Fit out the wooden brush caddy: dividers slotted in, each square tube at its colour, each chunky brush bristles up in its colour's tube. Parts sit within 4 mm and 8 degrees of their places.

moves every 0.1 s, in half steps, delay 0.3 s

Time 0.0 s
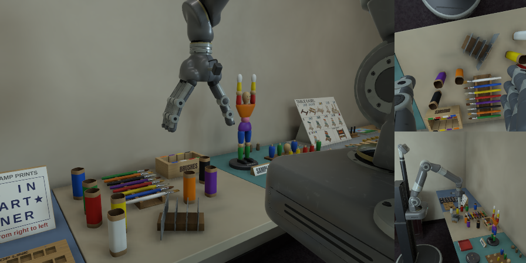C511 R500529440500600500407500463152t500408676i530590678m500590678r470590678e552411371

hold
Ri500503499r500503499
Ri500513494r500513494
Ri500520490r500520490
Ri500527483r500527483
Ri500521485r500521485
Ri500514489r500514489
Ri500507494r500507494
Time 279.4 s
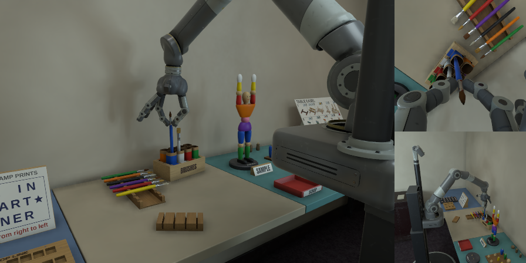C511 R473543513493599510402492517007t500483676i530613666m500513679r470613666e541428444

R500534500i500503498
R500520500m500497499
R500508500i500501499r500502499
hold
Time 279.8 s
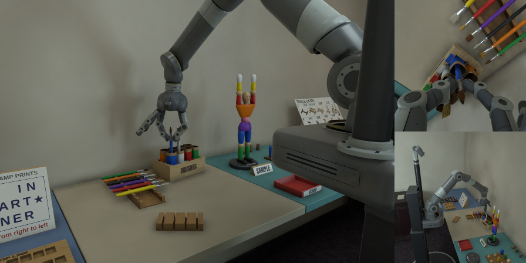C511 R473556513493599510402492517007t500483676i530617663m500513679r470617663e537433448

Rt500502499
Rr500502498
Rm500498499r500501499
Rt500501500m500499500
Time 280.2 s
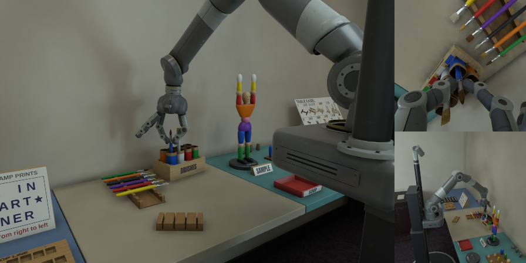C511 R473558513493599510402491517007t500483676i530619662m500513679r470620661e536434449

Rt500499500m500501500r500499501
Rt500497500m500502500r500499501
Rt500496500m500503500
Rt500495500m500504500
Rt500494500i500502498m500508499r500502498
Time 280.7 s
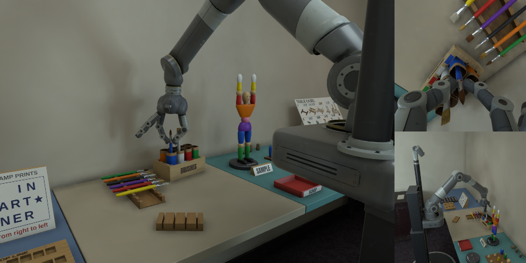C511 R473558513493599510402491517008t500483676i530619661m500514679r470621660e536434449

Rt500496500i500504497r500503497
Ri500504497m500504499r500504497
Ri500503498r500503497
Ri500501499
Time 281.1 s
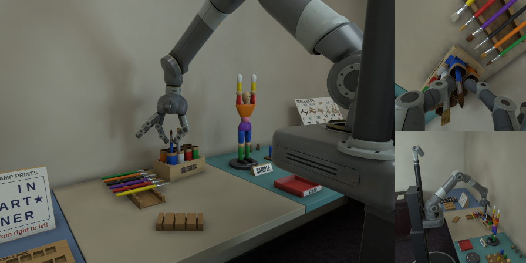C511 R473558513493599510402491517018t500478676i530620661m500518679r470620661e536434449

Rr500502498
R501498502t500500499i500502498r500503497
R501482502
R500464500r500504496
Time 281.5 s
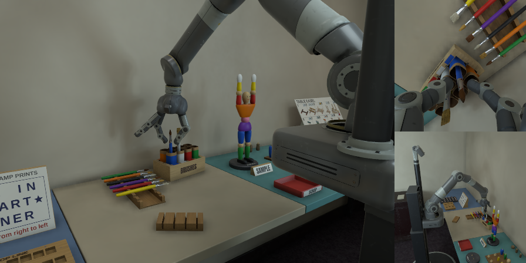C511 R473558513493599510402491517024t500475676i530624658m500522678r470623659e536434449

R500452500r500503497
R500448500
R500452500
R500460500r500503497
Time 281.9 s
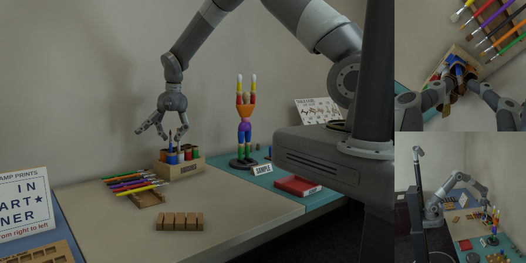C511 R473556513493599510402491517024t500476676i530623659m500522678r470621661e537432448

R502478499
Rr500503497
R500500500r500503497
Rr500506494
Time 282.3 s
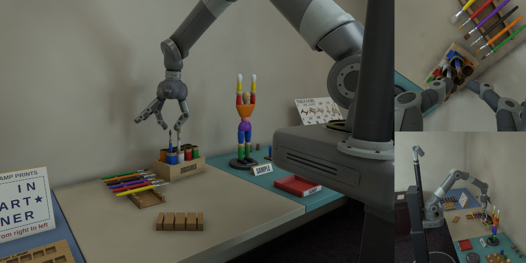C511 R473545513493599510402491517024t500475676i530623659m500522678r470620661e540428445

R499498498t500503500i500502498m500497500r500507494
R498494489499506503500t500501500i500501499m500498500r500506495
R495494474499512503500t500502500i500502498m500497500r500505495
R492514450500520504500i500502498r500502498
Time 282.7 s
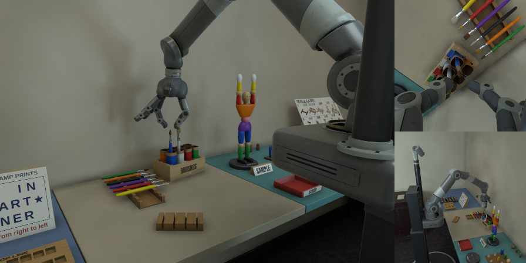C511 R473543513493599510402491517024t500476676i530623659m500522678r470618663e540428445

R486538430503530508500i500501499r500501499
R483558418506542510500i500503498m500499499r500503497
R483568414508552512500i500502498m500499499r500503498
R485572417508554512500i500503497m500499500r500503497
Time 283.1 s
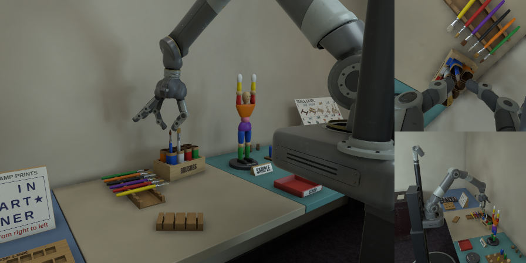C511 R472545505491599511405488529019t500477675i530621660m500519678r470621660e541426441

R486574423508552509500i500500499r500502498
R485576429508548509500i500498501r500499500e433528424
R486578433510542508500i500498502r500498502
R490566452508532505500t500501500i500503498m500501500r500502498
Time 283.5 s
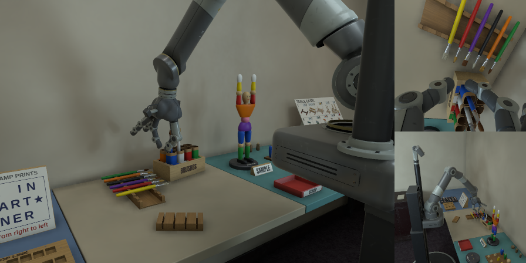C511 R469558489489598519421480558017t500478675i530623658m500518677r470622659e534425429

R495550474504520502500i500503498
R501528490501508502500
R501510497501502502500
hold
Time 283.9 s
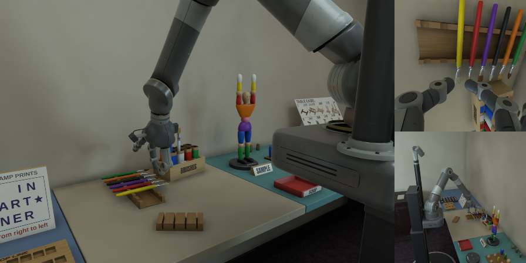C511 R466576474491595529446471579017t500478675i530624658m500518678r470623659e519432414

hold
R496516509500496500500
R495534518500494500500
R496542519499496498500
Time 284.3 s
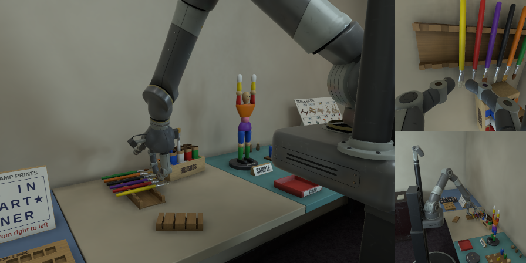C511 R466578474491595530449470580017t500479675i530625657m500519678r470624657e516435412

R495542515500496500500
R495536510
R496528509
R499514506
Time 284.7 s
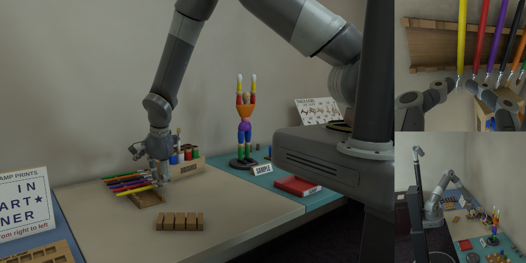C511 R464586477491595529446471579017t500479675i530625657m500519678r470624657e513439416

hold
hold
R500500500
hold
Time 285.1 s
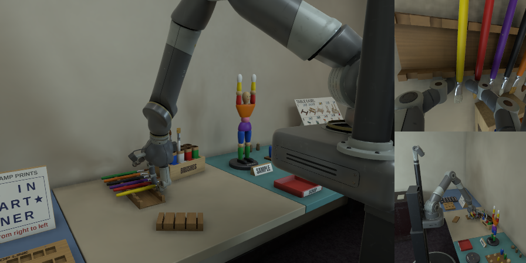C511 R464591479491595529445471578017t500479675i530625657m500519678r470624657e510444418

hold
Rt500502500m500498500
Rt500504500m500496500
R500500500
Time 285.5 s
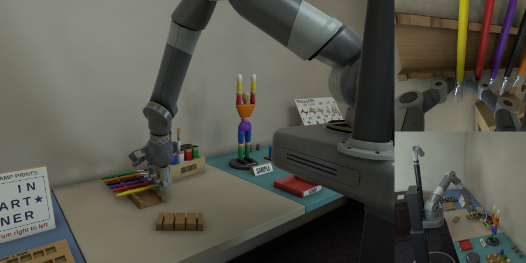C511 R464591479490595529445470578017t500479675i530625657m500519678r470624657e510444418

Rt500504500m500496500
Rt500498500m500496500
Rt500501500m500499500
Ri500498502m500499499r500497503
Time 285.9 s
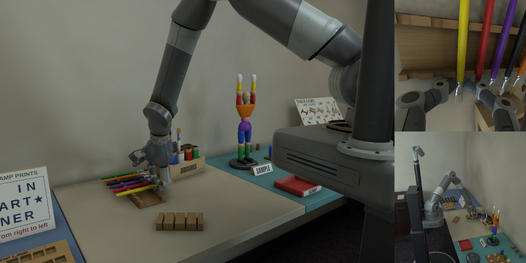C511 R464591479490595529445470578011t500481676i530625657m500516678r470624657e510444418

Rt500503499i500497502m500499499r500496504
Ri500497503r500495504
R500488500496500500500i500498502r500496503
R497470499493500500500i500496503r500497502
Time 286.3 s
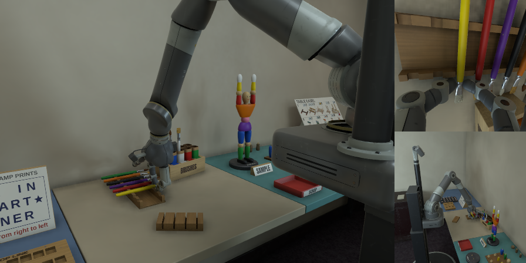C511 R464591479490595529445470578010t500481676i530624658m500515678r470623658e510444418

R496454500488498500500i500498501
R491446494484498501500t500501500i500499500r500499501
R487440494484498501500i500499501m500498499
R482438490482498502500
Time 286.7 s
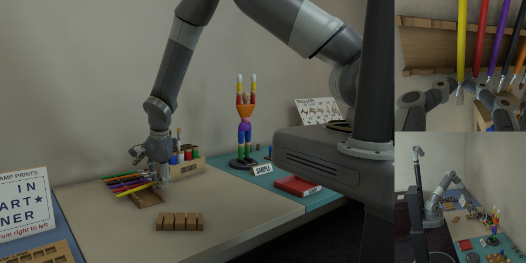C511 R463586478490596526445473579010t500482675i530619662m500515678r470618662e513441420

R476440485481498500500
R471444485481498500500
R471452485484498501500
R476462485487500501500
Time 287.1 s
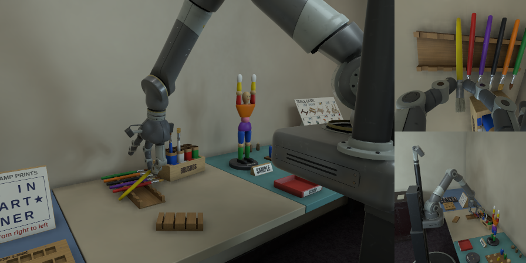C511 R461575477489598515444481581010t500482676i530619662m500515678r470618663e522434427

R485478491491500501500
hold
hold
hold
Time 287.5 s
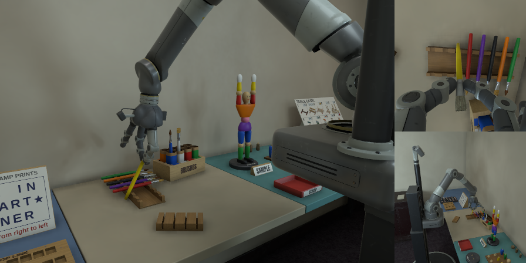C511 R454563472488599502443491582010t500482676i530618663m500515677r470618663e526431430

hold
R499500498501500497500t500503499i500498501m500497499r500498501
R487494491505500490500i500497502m500496499r500496503
R472488482511500481500i500496503r500495504
R461484473518500472500i500495503r500495503
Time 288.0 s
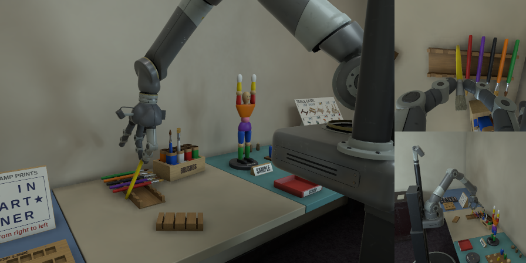C511 R454563472488599502443492582010t500482676i530618663m500515677r470618663e526431431

R456480471522500467500r500496503
R454468473523498469500t500503499i500497502
R462452477520498473500r500499501
R490428506514492481500
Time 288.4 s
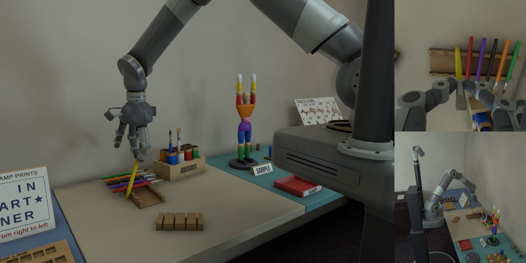C511 R450562470499600507443493582009t500482676i530614665m500514678r470613666e518436423

R520410542506482491500
R539402568502474496500
R545402578503468498500
R546406580503464498500
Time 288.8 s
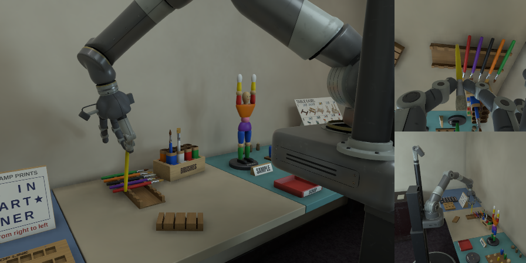C511 R442550466520595523439494579009t500482676i530610668m500514678r470610668e510442413

R550408582502462496500
R552412585502462496500
R553418590505460497500
R555424593505460497500
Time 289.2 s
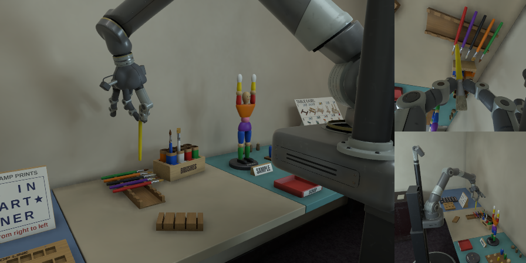C511 R452529483515594530422493562009t500482676i530610668m500514678r470610668e522430417

R557432596503460498500
R559450600504462500500
R559472600504464500500
R553508590504466500500
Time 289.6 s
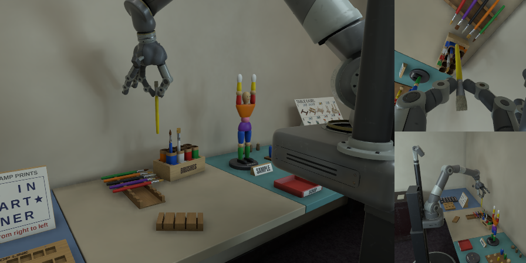C511 R463510503507593536406494535009t500482676i530610668m500514678r470610668e536421422

R544546576504470500500
R532582553504472500500
R520604532504474500500
R510594515503480501500
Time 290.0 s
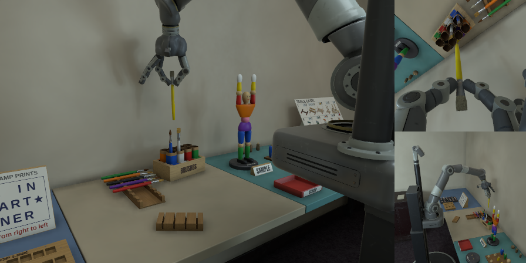C511 R476504524497592539400494507009t500482676i530610668m500514678r470610668e545418429

R503566505501488502500e490510514
R502534499501494502500
hold
hold
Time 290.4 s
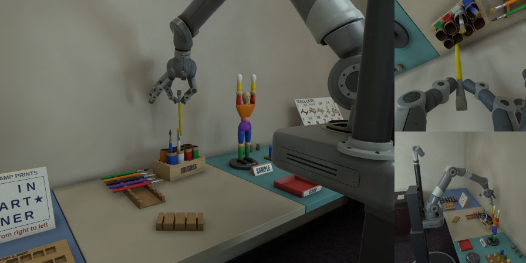C511 R481524533490591540401495487009t500482676i530610668m500514678r470610668e546421437

R500500500
R500504500
R502522499499500503500t500502499m500498499
R504544500497498507500i500502499m500498500r500502499
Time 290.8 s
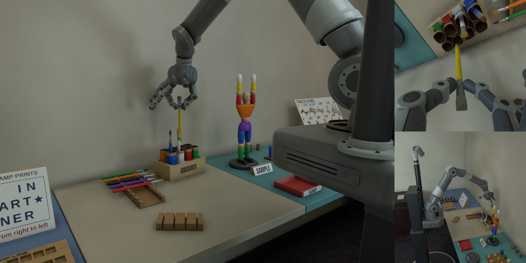C511 R481528533488591540401494485009t500482676i530610668m500514678r470610668e545421437

R504564500i500503498r500503498
R502572499t500501500i500503498m500498500r500504497
R500576500i500503497
R500576500i500503498m500498499r500503498
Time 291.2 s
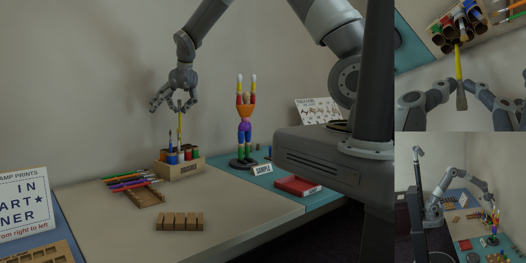C511 R481533533486591539402492484009t500483675i530611668m500515678r470611668e545422439

R503566501i500503498r500503498
R502552499
R501534497i500501499r500501499
R502520499
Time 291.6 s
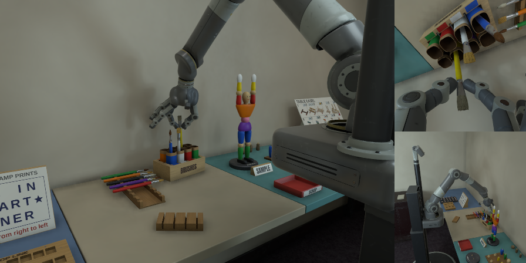C511 R481550533486591538402491484009t500482676i530614665m500515678r470615665e540428444

R500508500i500501499r500501499
hold
Ri500501499
hold
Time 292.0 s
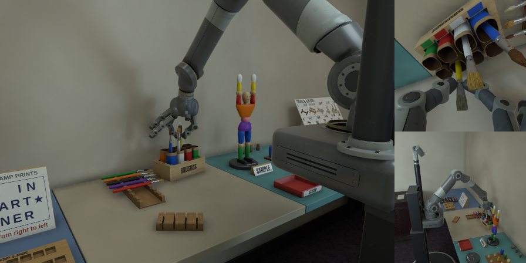C511 R481558533486591538402491484009t500482676i530616664m500515678r470617664e537431446

hold
hold
Rm500499500
Rt500501500
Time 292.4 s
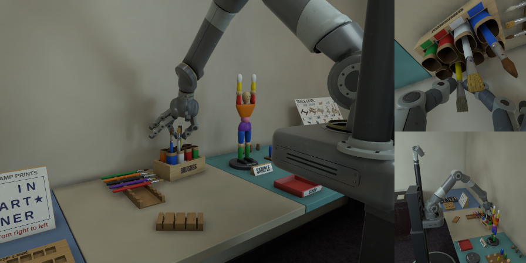C511 R481559533486591538402491484009t500482676i530617663m500515678r470617663e537432446

Rt500499500m500501500
Rt500497500m500502500
Rt500496500m500504500
Rt500495500m500505500
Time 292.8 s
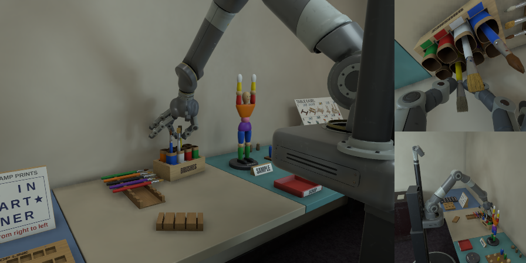C511 R481559533486591538402491484010t500482676i530618662m500515678r470618663e537432446

Rt500494500i500503497m500507500r500504497
Ri500505496r500505496
Ri500506496r500505496
Rr500504497
